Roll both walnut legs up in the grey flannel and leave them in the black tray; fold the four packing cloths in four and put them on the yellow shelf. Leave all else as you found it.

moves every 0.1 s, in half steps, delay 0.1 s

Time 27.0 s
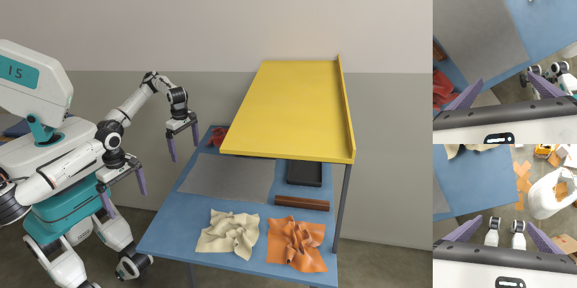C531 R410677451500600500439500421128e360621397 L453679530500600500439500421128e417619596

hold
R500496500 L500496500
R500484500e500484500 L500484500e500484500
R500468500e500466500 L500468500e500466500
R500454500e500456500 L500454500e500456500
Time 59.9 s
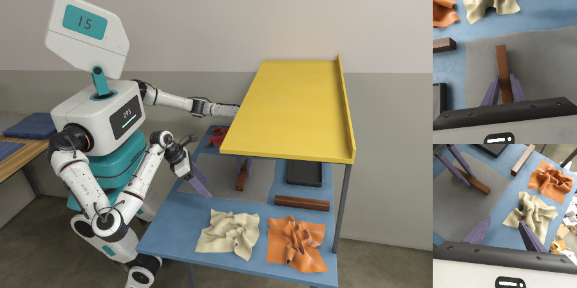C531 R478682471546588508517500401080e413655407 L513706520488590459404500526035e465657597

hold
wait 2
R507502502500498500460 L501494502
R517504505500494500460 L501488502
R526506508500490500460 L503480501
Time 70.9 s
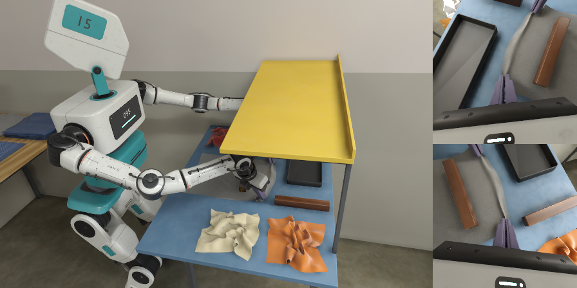C531 R529708486531590530570500429002e438649442 L547708543512590459403501474004e468650596

R501504496 L501504504501500502495
R499502496
R499498496 L499498503
R499494496 L497494503
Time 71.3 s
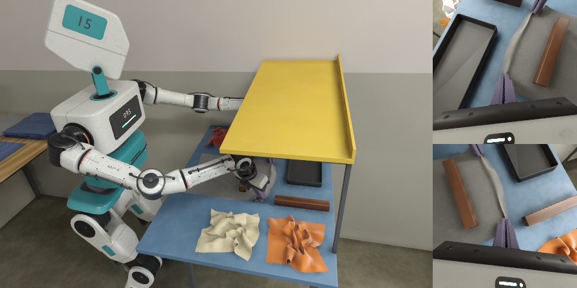C531 R529708486530591530570500429002e438649442 L547708543511590459403500475002e469650596

R497486499 L497486503502500499500
R494480500 L494480502
R492478501 L492478503
R491480503 L490482501
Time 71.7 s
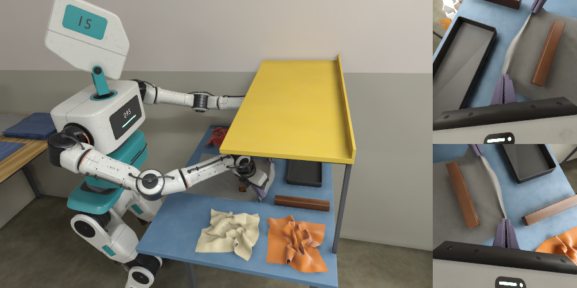C531 R528704487530591530570500429002e438648441 L545704543511591459403500475002e468650598

L492490503
hold
R500500500 L500500500
hold
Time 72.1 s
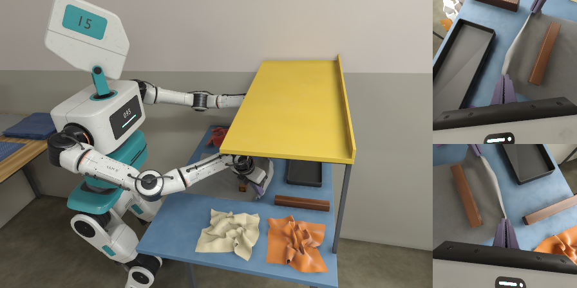C531 R527702487530591530570500429002e437648440 L544702543511591459403500475002e468650600

hold
R496494499501498497500 L496494501498502501500
R494488500505498496500 L493488505496504499500
R489484500507496495500 L487482507493504498500
R485480501506494494500 L484480508490506497500
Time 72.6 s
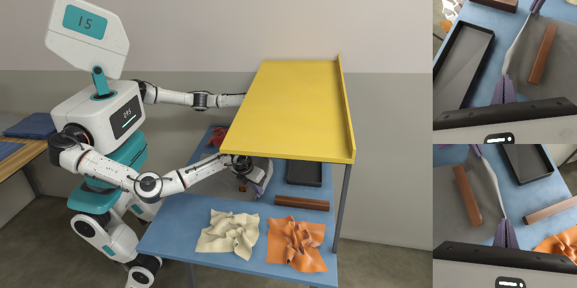C531 R527701487531590531571500430002e437649438 L543701543510590458403500476002e467650601

R479478501508492493500 L478478510489508498500
R477478502508492493500 L476476510489508498500
R475478502508492493500 L476478510489508500500
R473482503507492495500 L474482511491508499500
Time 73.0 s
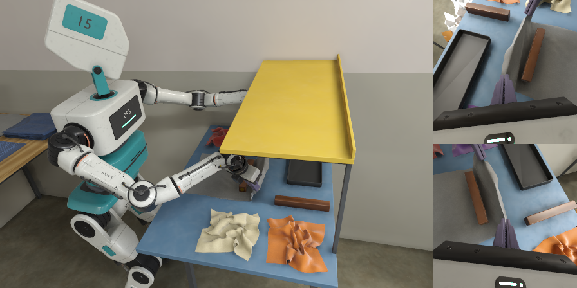C531 R523696488534586538575500433002e433652431 L539696545510586450402500481002e464651607

R472484504505492496500 L470484512494510500500
R470486504504490499500 L469484513496510499500
R468486505502490499500 L469486513498510501500
R466488506502490499500 L469488513498510501500
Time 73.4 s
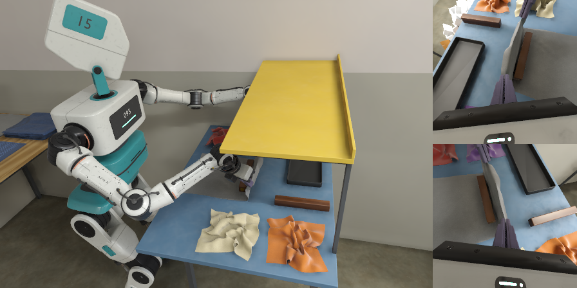C531 R517692489535583544579500438002e429655426 L533692547507583445401500488002e461652613

R464492506500490500500 L467492514498510501500
R464498506500490500500 L466496512500510500500
R466502506498492501500 L469502513502508499500
R468506505497494503500 L469504513502506499500
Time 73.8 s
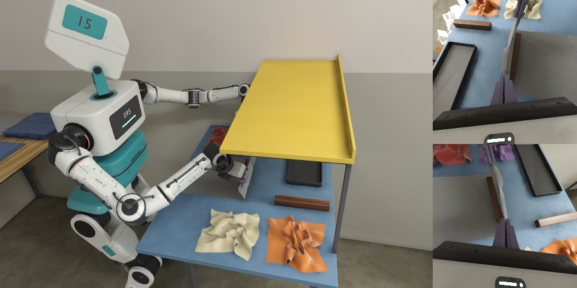C531 R510690491533582547582500443002e426656422 L526690548503582443400500494002e457653618

R468510505497496503500 L469510513503504501500
R468514505497496503500 L470514512504504501500
R470518504497496503500 L472516512504504501500
R474518505496496501500 L476516510504504501500
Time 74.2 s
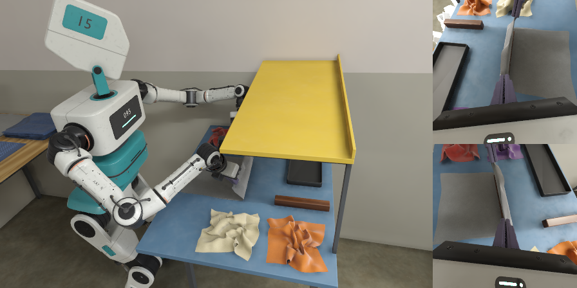C531 R503692493530582548585500447002e423658420 L519692551501583444400500499002e453654622

R480516503 L482514508
R485512501499498503500 L487510507
R493508498499498503500 L493506505
R497504497
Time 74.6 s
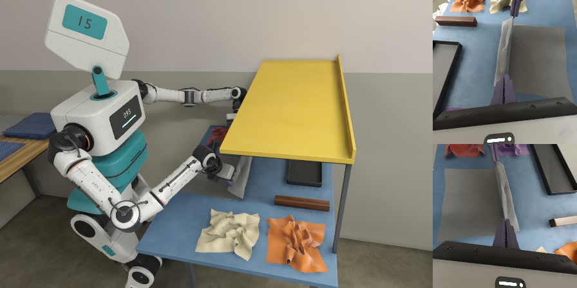C531 R499695494529583548586500449002e421660419 L515695552500584445400500500002e451654625

hold
hold
R497504497496500501500 L499504504502502499500
R495510498496498501500 L498508505504502499500
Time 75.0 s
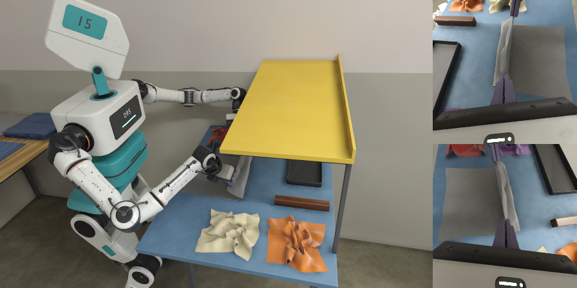C531 R498695494528583548586500449002e421660419 L514695552499584445400500501002e450654625

R494514500494496502500 L494514506506504500500
R491518499493494505500 L492518507506504500500
R491520499493494505500 L492520507506506500500
R492522501493494505500 L494522506508506499500
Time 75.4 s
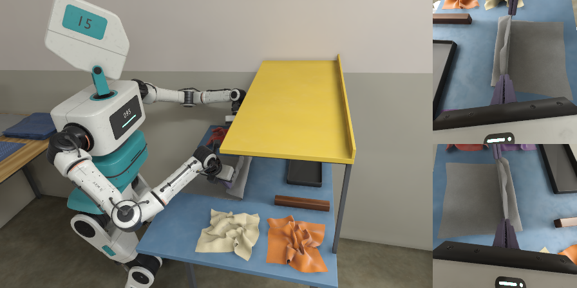C531 R496698495525585546588500452002e422660420 L512698552498585448400500504002e450655625

R494524500492496503500 L496524506510504499500
R496524499492496503500 L498524505508504499500
R497522499493496505500 L497522503508504499500
R499520498493496505500 L499520503508504499500
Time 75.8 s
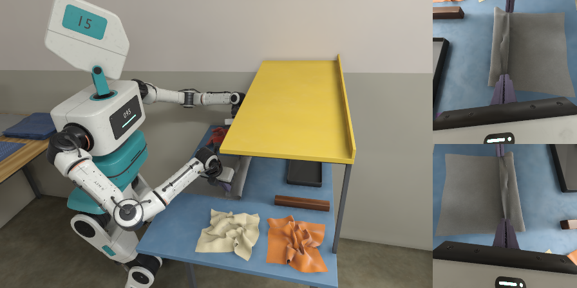C531 R495703496522588543589500455002e422661422 L511703553497588452400500508002e450655624

R499516498 L501516502
R497510499496498501500 L501512502504502501500
R499508498496498501500
hold
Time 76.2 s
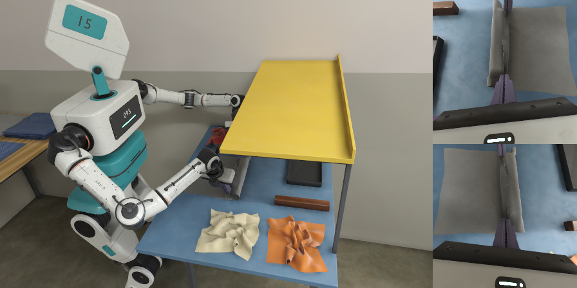C531 R495705496520589541590500457002e423661423 L511705552496589455400500510002e451656623

R499502498
hold
hold
R501502496498500501520 L501504502502500499520
hold
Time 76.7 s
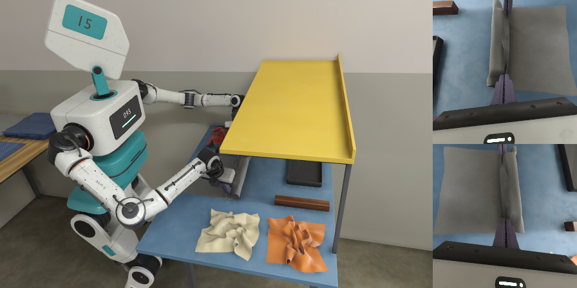C531 R495705496520589541590500457002e424661423 L511705552496589455400500510002e451656623

hold
R500502500 L499502503
hold
hold
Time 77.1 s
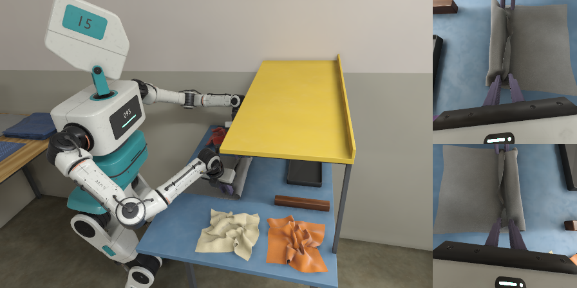C531 R495706495519589540590500457022e424661423 L511706553496589455400500510022e451656623

hold
hold
R499490498500502500500e502490493 L500490500
R499480496502502499500 L501480502
R501470496502502499500 L501472504498500501500
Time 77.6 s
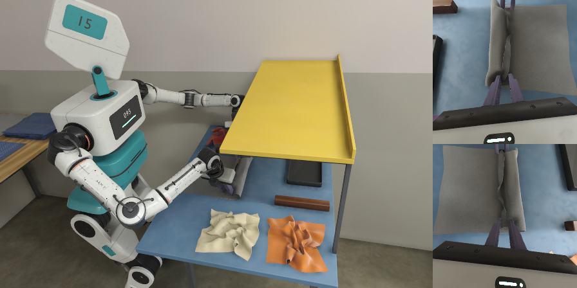C531 R495705495519589540590500457022e424660423 L511705553496589456400500510022e451656623

R499464496502504499534 L499468504
R501466496504508499500 L498468507
R502476493506512498500 L498474507500498500500
R507484491507520495500 L496482508501498502500e503486508
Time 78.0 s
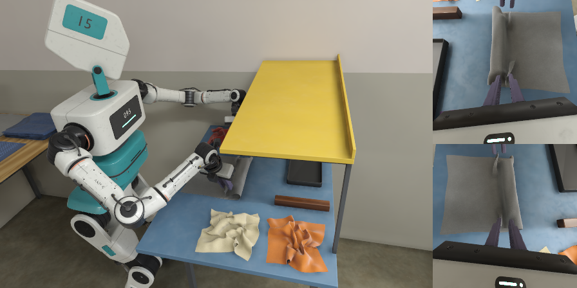C531 R495698494522588541589500454022e424658421 L511699554496589455400500510022e452654624

R514490491506528494500 L495486510
R521492488506530492500 L491488512502498499500
R527492486506530492500 L489490510
R531492485507530491500 L487492511503500501500
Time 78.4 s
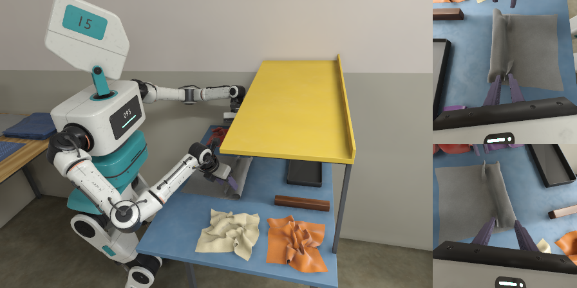C531 R498695492533585540578498438056e421660418 L510695556496589456400500508022e451651626

R535494484508532493500 L486492513503498501500
R538494482508532493500 L485492512502498499500
R540494482506530492500 L485494512502500499500
R543496483506530492500 L484496510503500501500
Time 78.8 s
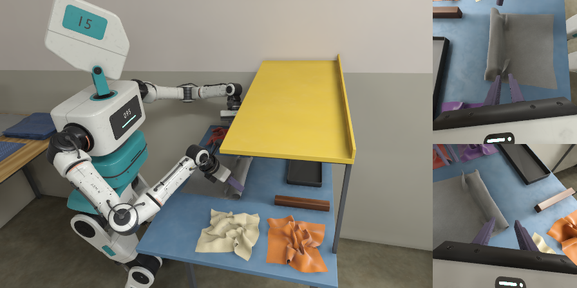C531 R505694489547581535561498421056e419662418 L507693559497590457400500507022e449650630

R543498483507530491500 L482496510503498501500
R543498483507532491500 L482496510502498499500
R543496483506532492500 L483496506502498499514
R543498485503532490500 L483498506503498501500
